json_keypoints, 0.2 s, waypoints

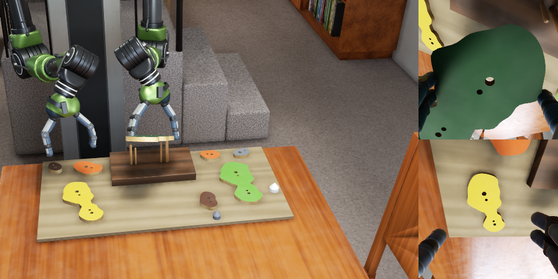R 531 -56 166, 31 12 -94, -19 98 6, 101, tips 0 -60 145, 12 59 146, -12 59 146. L 524 176 184, 53 -7 -84, -22 95 -22, 119, tips 0 68 147, 12 -67 148, -12 -69 147. Camera 1977 28 1096, -83 17 -54, 18 98 4
{"right": {"points": [492.8, -70.5, 279.4, 541.8, -115.9, 162.7, 519.4, 3.0, 169.9], "thumb": [0.0, -59.8, 145.4], "index": [11.5, 58.5, 146.4], "middle": [-11.5, 58.5, 146.4]}, "left": {"points": [460.6, 184.6, 285.5, 508.8, 241.8, 168.8, 540.0, 110.1, 199.7], "thumb": [0.0, 68.0, 146.7], "index": [11.5, -67.0, 147.8], "middle": [-11.5, -68.7, 147.4]}}

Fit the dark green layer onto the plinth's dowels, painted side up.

{"right": {"points": [492.8, -70.3, 279.4, 541.7, -115.8, 162.7, 519.3, 3.1, 169.9], "thumb": [0.0, -59.9, 145.7], "index": [11.5, 58.5, 146.6], "middle": [-11.5, 58.5, 146.6]}, "left": {"points": [453.6, 193.0, 294.2, 511.0, 249.7, 185.7, 490.1, 127.2, 181.9], "thumb": [0.0, 51.8, 150.2], "index": [11.5, -55.8, 150.4], "middle": [-11.5, -54.2, 150.5]}}
